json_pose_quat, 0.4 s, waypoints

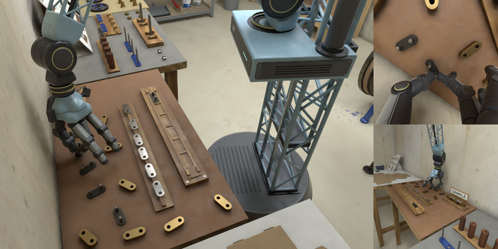R 695 336 41, 1 19 -98, -91 42 7, 3, tips 0 -14 175, 30 115 164, 0 12 177, -30 116 164. Camera 404 949 672, -4 -74 -67, -100 6 -1
{"arm": {"position": [0.695, 0.336, 0.041], "rotation": [0.056, -0.535, 0.839, 0.077], "gripper": 0.003, "thumb": [0.000, -0.014, 0.175], "index": [0.030, 0.115, 0.164], "middle": [0.000, 0.012, 0.177], "ring": [-0.030, 0.116, 0.164]}}

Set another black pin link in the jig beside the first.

{"arm": {"position": [0.645, 0.301, 0.082], "rotation": [0.055, -0.557, 0.825, 0.078], "gripper": 0.000, "thumb": [0.000, -0.006, 0.172], "index": [0.030, 0.102, 0.172], "middle": [0.000, -0.002, 0.171], "ring": [-0.030, 0.103, 0.173]}}
